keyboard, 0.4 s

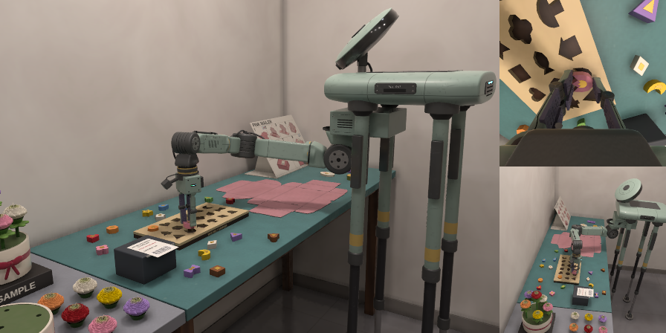R -201 468 1367, 0 100 0, 52 0 -86, 34. Base. Camera 1331, 0 22 98, 100 2 0

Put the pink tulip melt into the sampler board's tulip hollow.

> d1 f5 x4
